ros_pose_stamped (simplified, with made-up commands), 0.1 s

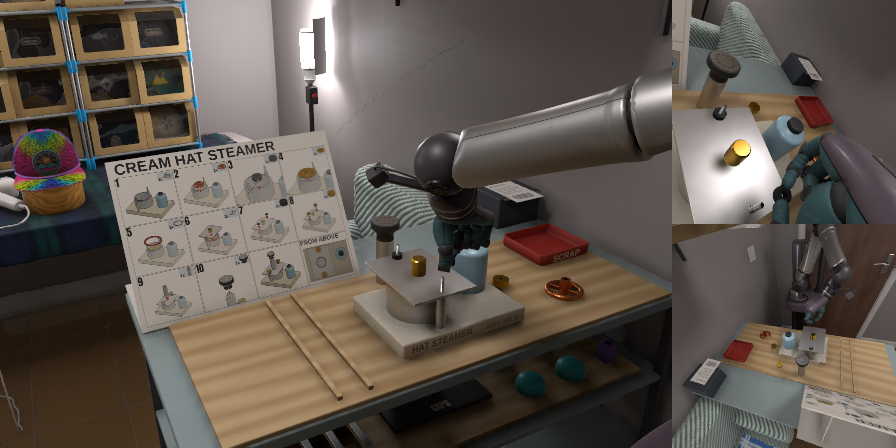R 472 112 145, 2 -3 -100, 55 -83 4, 5, tips 18 32 106, 19 60 108, 7 45 63, -10 43 56, -22 42 51. Base. Camera -161 690 586, 79 -47 -40, -52 -85 -2
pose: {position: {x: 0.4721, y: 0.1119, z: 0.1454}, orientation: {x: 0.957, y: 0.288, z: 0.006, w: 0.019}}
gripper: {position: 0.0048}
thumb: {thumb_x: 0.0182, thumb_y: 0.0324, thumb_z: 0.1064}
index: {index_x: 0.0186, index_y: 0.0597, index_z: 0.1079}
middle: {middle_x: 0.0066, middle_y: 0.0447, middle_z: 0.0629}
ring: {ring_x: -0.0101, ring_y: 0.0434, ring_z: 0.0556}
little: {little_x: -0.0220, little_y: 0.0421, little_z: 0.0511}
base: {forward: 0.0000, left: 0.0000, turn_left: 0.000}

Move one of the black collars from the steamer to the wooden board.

pose: {position: {x: 0.4637, y: 0.0569, z: 0.1409}, orientation: {x: 0.938, y: 0.346, z: 0.007, w: 0.019}}
gripper: {position: 0.0000}
thumb: {thumb_x: 0.0184, thumb_y: 0.0355, thumb_z: 0.1046}
index: {index_x: 0.0194, index_y: 0.0547, index_z: 0.1058}
middle: {middle_x: 0.0066, middle_y: 0.0448, middle_z: 0.0628}
ring: {ring_x: -0.0102, ring_y: 0.0437, ring_z: 0.0553}
little: {little_x: -0.0216, little_y: 0.0421, little_z: 0.0512}
base: {forward: -0.0001, left: 0.0000, turn_left: 0.000}
